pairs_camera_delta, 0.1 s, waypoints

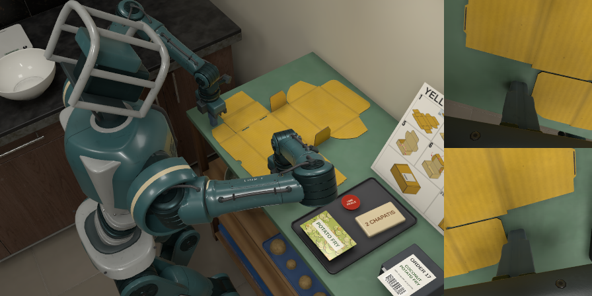R 190 127 1517, 11 69 72, 58 55 -61, 0. L -28 -88 1737, 9 64 76, 58 59 -56, 0. Base. Camera 1243, -10 -66 -74

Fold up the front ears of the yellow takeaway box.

R: position x=-5 y=-5 z=+5 rotation rx=+0.2 ry=+0.4 rz=+0.4 | L: position x=+6 y=+9 z=-7 rotation rx=-0.4 ry=+0.2 rz=+0.0 grip=+1 | base forward=+0 left=-1 turn_left=+0.0
